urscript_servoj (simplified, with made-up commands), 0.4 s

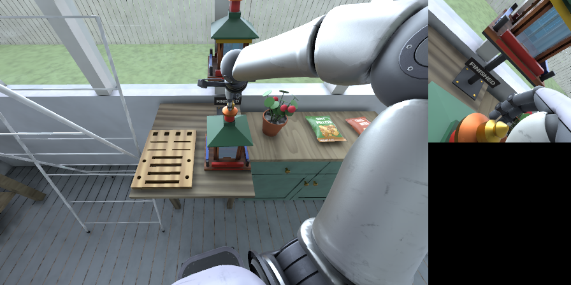R joints 159 16 12 102 -61 -41 71, 546 -199 1093, -1 0 -100, 88 -47 -1, 28, tips 12 19 104, 20 60 105, 5 60 105, -8 34 55. Torso joints 772. Base. Head -15 51. Camera 124 -21 1439, 61 -17 -78, -27 -96 0
servoj([2.7695, 0.2765, 0.2081, 1.7734, -1.0726, -0.7183, 1.2333])
rq_move(165)
set_thumb([0.012, 0.019, 0.104])
set_index([0.020, 0.060, 0.105])
set_middle([0.005, 0.060, 0.105])
set_ring([-0.008, 0.034, 0.055])
set_torso([0.772])
set_base([0.000, 0.000, 0.0000])
set_head([-0.2690, 0.8896])

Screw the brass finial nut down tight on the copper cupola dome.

servoj([2.6311, 0.8057, 0.5138, 1.6984, -0.9866, -0.7382, 0.0853])
set_middle([0.005, 0.059, 0.105])
set_base([0.000, 0.000, -0.0002])
